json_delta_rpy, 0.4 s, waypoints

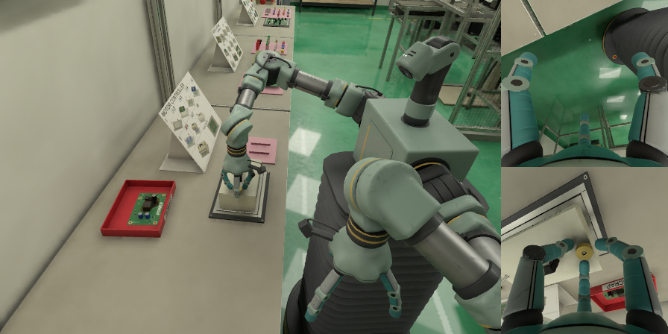R 483 -111 107, 0 0 -100, 89 45 0, 37, tips 0 -27 147, 23 13 147, -23 13 146. L 299 397 311, 0 0 -100, 0 -100 0, 142, tips 0 82 147, 71 -41 147, -71 -41 147. Base. Camera 492 703 823, -5 -79 -61, -100 5 1

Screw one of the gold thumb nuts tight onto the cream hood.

{"right": {"grip": 0.21, "thumb": {"thumb_x": 0.0, "thumb_y": 6.0, "thumb_z": 0.0}, "index": {"index_x": -5.0, "index_y": -2.0, "index_z": 0.0}, "middle": {"middle_x": 4.0, "middle_y": -2.0, "middle_z": 0.0}}, "left": {"position": {"x": 0.1, "y": 0.0, "z": 0.0}, "rotation": {"roll": 0.1, "pitch": -0.1, "yaw": 0.0}}}
